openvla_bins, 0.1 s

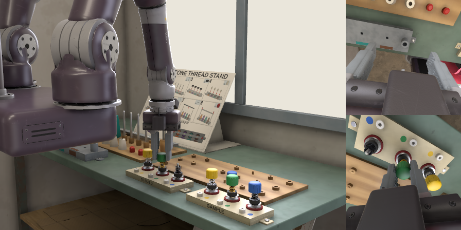R -30 110 1210, 0 99 17, -98 -3 19, 26. L -231 -52 1459, 1 99 17, 64 12 -75, 94. Base. Camera 385, -1 -99 -17

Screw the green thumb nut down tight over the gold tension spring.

128 127 129 128 85 121 97 128 128 128 128 128 128 255 128 128 128
